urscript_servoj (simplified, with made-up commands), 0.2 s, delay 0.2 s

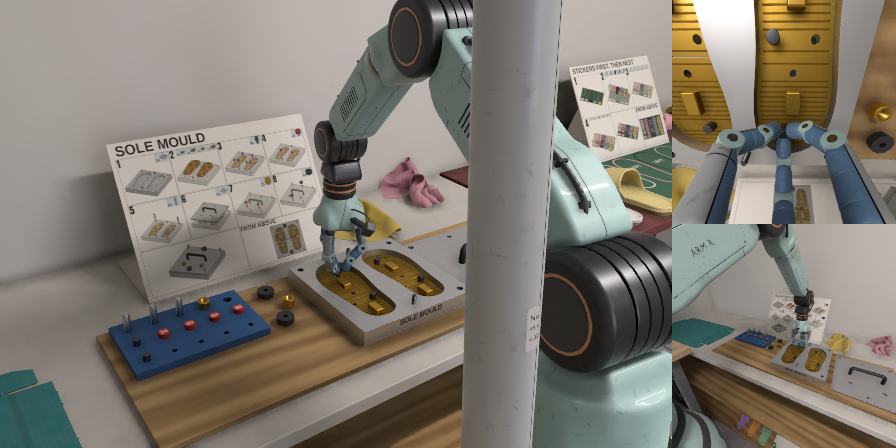R joints 9 44 84 0 44 -69, 552 -99 55, 0 -2 -100, 51 86 -2, 7, tips 0 -12 146, 10 6 146, -9 5 146. Torso joints 280. Base. Camera -297 527 657, 73 -53 -44, -58 -82 3
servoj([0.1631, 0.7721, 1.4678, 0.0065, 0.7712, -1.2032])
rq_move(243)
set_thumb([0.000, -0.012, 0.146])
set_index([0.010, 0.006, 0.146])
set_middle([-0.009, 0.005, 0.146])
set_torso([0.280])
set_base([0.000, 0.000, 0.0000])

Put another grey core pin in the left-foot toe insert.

servoj([0.1630, 0.7865, 1.4679, 0.0068, 0.7558, -1.2033])
rq_move(255)
set_thumb([0.000, -0.005, 0.143])
set_index([0.001, 0.000, 0.140])
set_middle([0.001, -0.001, 0.140])
